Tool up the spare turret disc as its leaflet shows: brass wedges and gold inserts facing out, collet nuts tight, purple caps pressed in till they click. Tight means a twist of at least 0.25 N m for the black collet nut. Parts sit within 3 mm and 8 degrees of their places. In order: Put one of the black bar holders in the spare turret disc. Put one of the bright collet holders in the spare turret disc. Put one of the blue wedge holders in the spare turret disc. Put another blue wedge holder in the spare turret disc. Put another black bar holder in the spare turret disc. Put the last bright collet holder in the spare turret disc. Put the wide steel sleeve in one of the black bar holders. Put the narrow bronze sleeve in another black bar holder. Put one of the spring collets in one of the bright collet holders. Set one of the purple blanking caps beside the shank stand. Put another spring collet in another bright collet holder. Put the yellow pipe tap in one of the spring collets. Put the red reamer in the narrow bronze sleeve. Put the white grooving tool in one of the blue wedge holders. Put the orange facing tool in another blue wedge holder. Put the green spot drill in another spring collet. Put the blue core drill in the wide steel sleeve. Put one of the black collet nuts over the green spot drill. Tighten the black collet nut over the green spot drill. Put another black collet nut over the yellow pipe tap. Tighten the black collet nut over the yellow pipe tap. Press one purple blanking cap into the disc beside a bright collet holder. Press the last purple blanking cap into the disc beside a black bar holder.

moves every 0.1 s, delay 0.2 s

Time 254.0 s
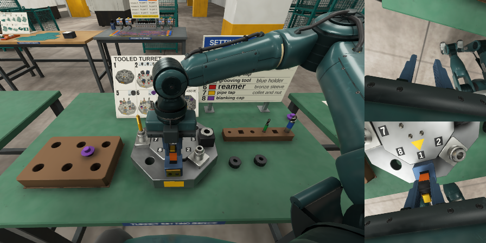C540 R493585324500600500600500502024e567518333 L384575274500600500600500503036e369533202 E478540

R500497499
R500492499
R500485500
R500473501
R503466502
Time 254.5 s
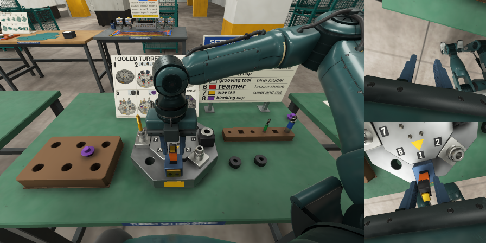C540 R494582324500600500600500502033e567516332 L384574274500600500600500503036e369533202 E478540

R518474511
R535491520500500500497
R549505528500500500507e547513486
R555511531e549517482
R557513532e549519478
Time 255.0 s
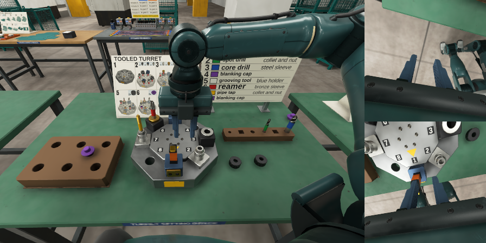C540 R506573331499600500600501502030e582517328 L384575274500600500600500503036e369533202 E478540

R557514532e543520477
R557514533e538519476
R557514533
R557513533
R557513533
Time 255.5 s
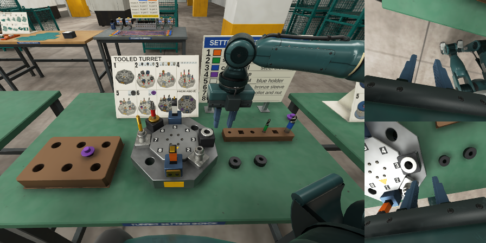C540 R536580349499600500600501502030e604527315 L384575274500600500600500503036e369533202 E478540

R557514533
R557514533
R557513533
R556512533501501499500
R554512531e501501498
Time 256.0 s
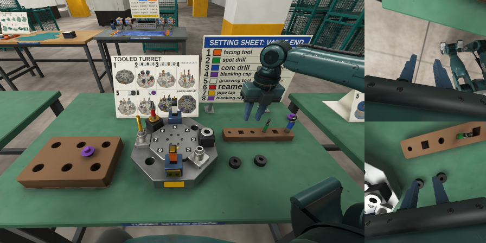C540 R566587366499600499600501502030e613534307 L384575274500600500600500503036e369533202 E478540

R548511529501500499500
R535507522
R521505514
R509502507
hold
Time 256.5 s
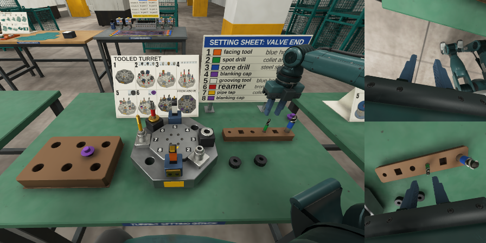C540 R588592378500600500600500502030e613535307 L384575274500600500600500503036e369533202 E478540

R500500501
hold
R500501500
R499508500
R498517500
R498523500
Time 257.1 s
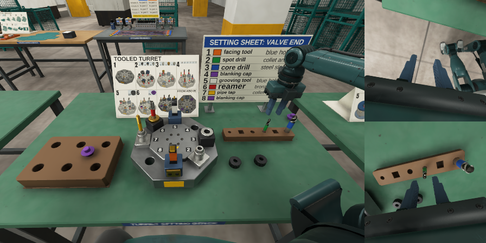C540 R589593378500600500600500502030e612535307 L384575274500600500600500503036e369533202 E478540

R499525500
R500526500
R500524500
R500519500
R500512500
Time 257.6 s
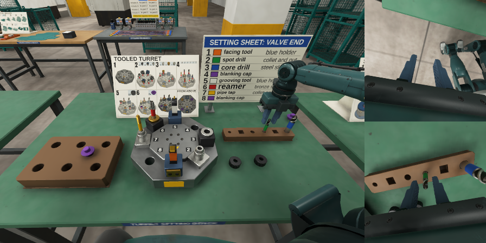C540 R588606379500600500600500502030e611537309 L384575274500600500600500503036e369533202 E478540

R500506500
hold
hold
R500500500500500500470
hold
hold
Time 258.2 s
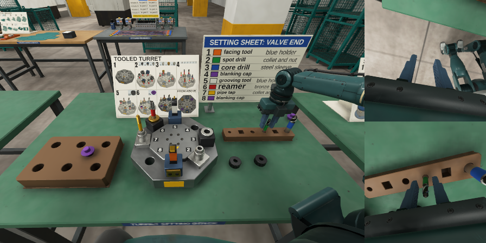C540 R588610379500600500600500502030e611538309 L384575274500600500600500503036e369533202 E478540

hold
hold
hold
hold
hold
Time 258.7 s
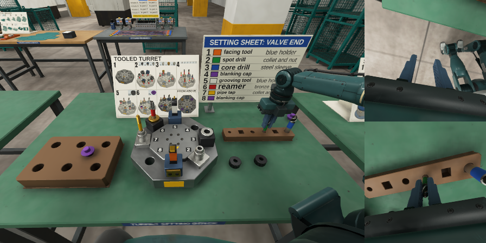C540 R588610379500600500600500502011e611538309 L384575274500600500600500503036e369533202 E478540

R500494500
R500488500
R500478500
R498471499
R488470493e502492496
R475473485
R461477476
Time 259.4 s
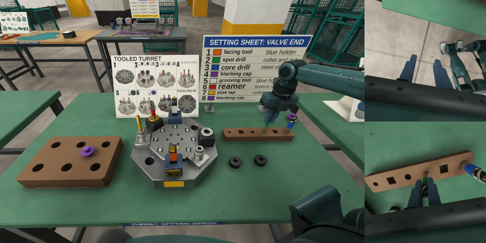C540 R587600378500600500600500502011e612536307 L384575274500600500600500503036e369533202 E478540

R451480470
R446482468
R446482467
R446482467e491488510
R445482467
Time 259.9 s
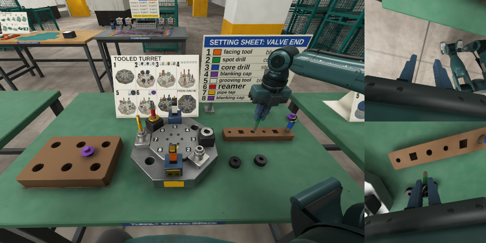C540 R565589364501600501600499502011e613534307 L384574274500600500600500503036e369533202 E478540

R445482468
R445482467
R446482467499500501500
R446482467e469480523
R449484469e467478521
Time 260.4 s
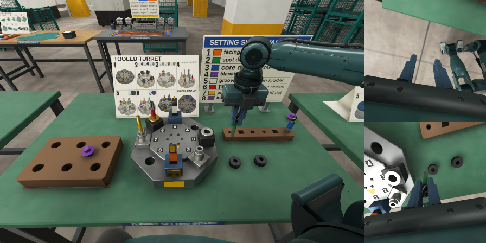C540 R536579347501600501600499502011e603526316 L384575274500600500600500503036e369533202 E478540

R455485473
R467489480
R479493487
R490497494
hold
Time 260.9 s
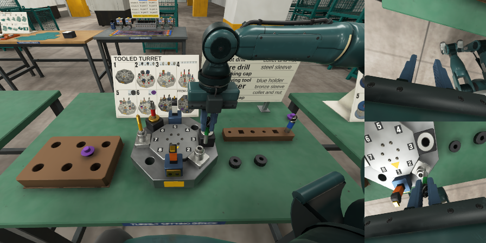C540 R515572333501600501600499502011e588517324 L384575274500600500600500503036e369533202 E478540

hold
hold
hold
R500504500
R499508500
R499510500
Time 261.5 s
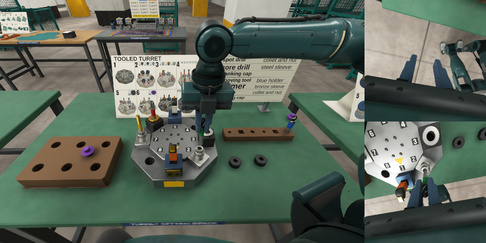C540 R513572332500600500600500502011e588517325 L384574274500600500600500503036e369533202 E478540

R499511500
R500512500
R500514500
R500516500
R500517500
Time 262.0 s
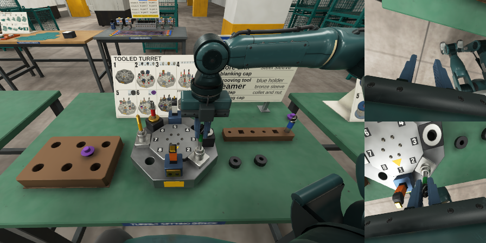C540 R513578332500600500600500502011e587520326 L384574274500600500600500503036e369533202 E478540

R500514500
R500509500
R501504500e499499500
Re500497499
hold
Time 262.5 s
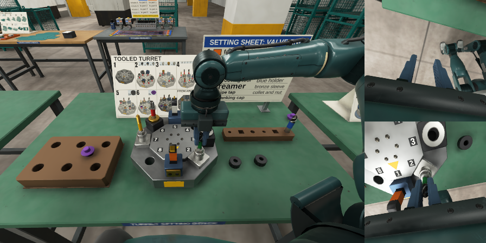C540 R513584332500600500600500502011e587522327 L384575274500600500600500503036e369533202 E478540

R500501500
R500501500500500500514
R500501500500500500513
R500500500
hold
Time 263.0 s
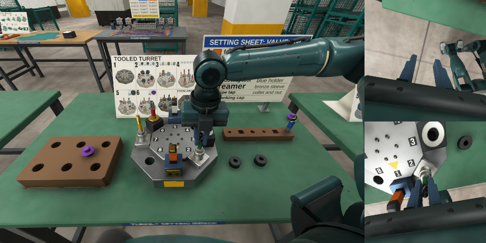C540 R513584332500600500600500502022e587522326 L384574274500600500600500503036e369533202 E478540

R500498500
R500493500
R500486500
R500475500
R500465501
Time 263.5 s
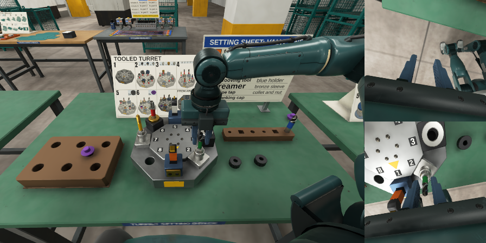C540 R513581332500600501600500502024e587521326 L384574274500600500600500503036e369533202 E478540

R503461502
R510465505500500499514
R528483513e522499486
R545502521
R556513525
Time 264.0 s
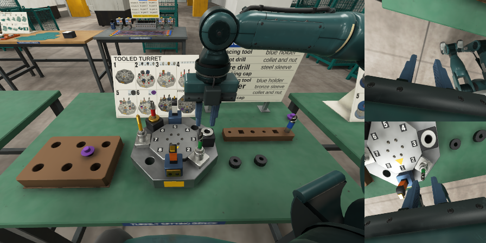C540 R518565335500600501600500502035e592517322 L384575274500600500600500503036e369533202 E478540

R558515527
R558515527
R558515527
R558515527
R558515527
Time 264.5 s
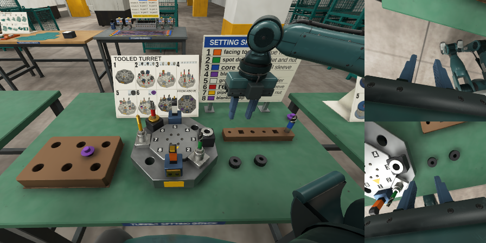C540 R548573349500600500600500502038e610529309 L384575274500600500600500503036e369533202 E478540

R559515527
R559515527
R558515528
R558514528
R558514528
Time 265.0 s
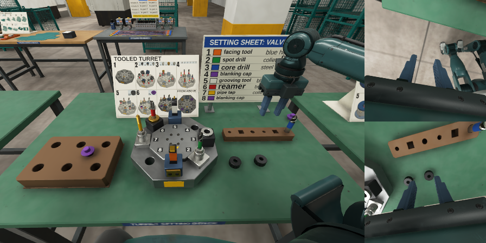C540 R579581363500600500600500502038e618536300 L384575274500600500600500503036e369533202 E478540

R558514527
R554514526e495496507
R548513523e492494511
R535509518
R522505512
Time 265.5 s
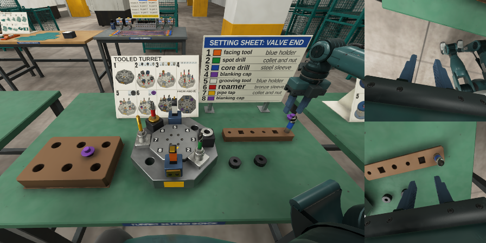C540 R607589376499600499600501502038e616536302 L384575274500600500600500503036e369533202 E478540

R510501507
hold
hold
hold
R499509500
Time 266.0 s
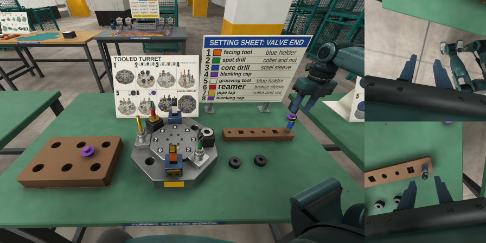C540 R613589379500600500600500502038e615535304 L384575274500600500600500503036e369533202 E478540

R499518500
R499523500
R499524500
R500524500
R500523500
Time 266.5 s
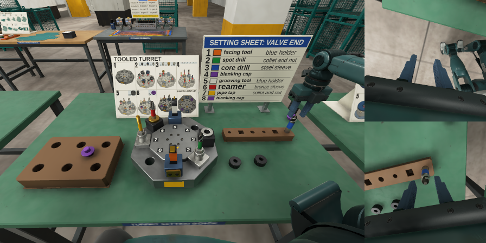C540 R613598379500600500600500502038e615537304 L384575274500600500600500503036e369533202 E478540

R500518500
R500512500
hold
R500501500
hold
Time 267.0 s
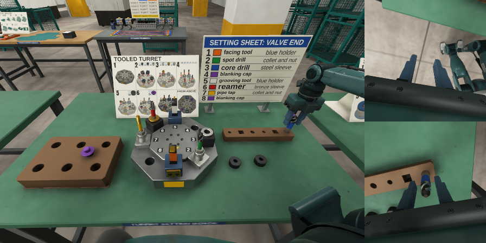C540 R613606379500600500600500502038e614538305 L384575274500600500600500503036e369533202 E478540

R500500500500501500462
hold
hold
hold
hold
hold
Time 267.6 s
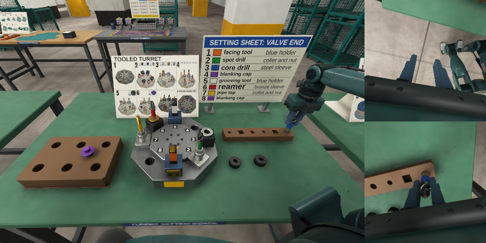C540 R613606379500600500600500501020e614538305 L384575274500600500600500503036e369533202 E478540

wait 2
R500495500
R500488500
R500477500
R499470500
R497466500
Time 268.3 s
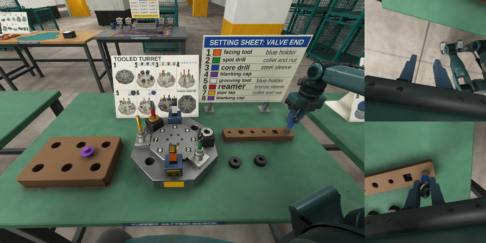C540 R613602379500600500600500501020e615538304 L384575274500600500600500503036e369533202 E478540

R491467498
R472474492
R454481487
R443485484
R439486483e498494502
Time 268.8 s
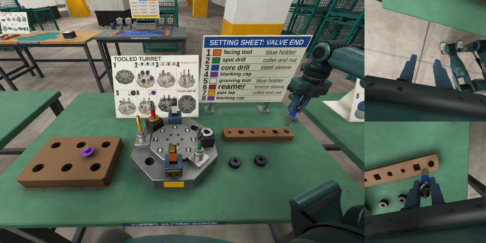C540 R602587376501600500600499501020e616536302 L384575274500600500600500503036e369533202 E478540

R437487482e495491505
R437487482
R438486483
R437486483
R438487482
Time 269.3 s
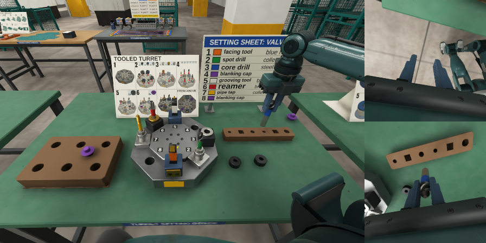C540 R570580367501600501600499501020e613532306 L384574274500600500600500503036e369533202 E478540

R438487482e478483522
R438487482
R438486483
R442488484
R449489486
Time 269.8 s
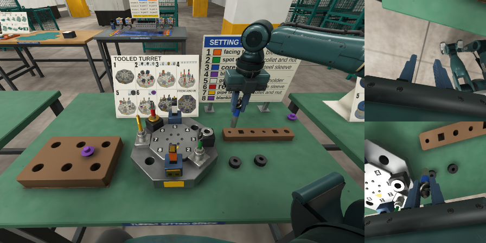C540 R538573357501600500600499501020e601524318 L384574274500600500600500503036e369533202 E478540

R463492489499500501500e476486513
R477494493e484491508
R489497497e493495503
Re498499501
R500499501
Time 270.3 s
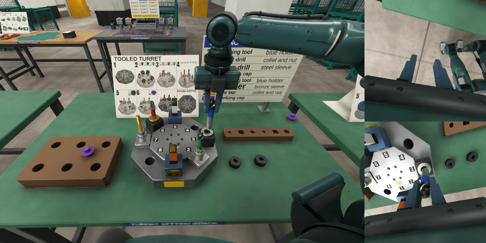C540 R521570352501600500600499501020e590519324 L384575274500600500600500503036e369533202 E478540

hold
hold
R500504499501500500500
R500508499
R501510500
